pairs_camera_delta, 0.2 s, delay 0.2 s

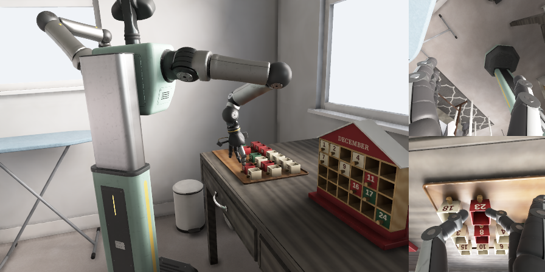R 178 120 1348, 26 93 26, -25 -19 95, 29, tips 0 -24 145, 23 96 135, 0 22 146, -23 103 129. L -551 -272 1653, 5 97 24, 91 5 -41, 126, tips 0 76 145, 23 -74 147, 0 -74 147, -23 -74 147. Base. Camera 1303, -5 -97 -24

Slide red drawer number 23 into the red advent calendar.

R: position x=+0 y=+7 z=+0 rotation rx=+0.2 ry=-0.1 rz=+0.0 grip=+1 thumb thumb_x=+0 thumb_y=+0 thumb_z=+0 index index_x=+0 index_y=+4 index_z=-4 middle middle_x=+0 middle_y=-1 middle_z=+0 | L: position x=+0 y=+0 z=-1 rotation rx=+0.1 ry=+0.0 rz=+0.0 | base forward=+0 left=+0 turn_left=+0.0
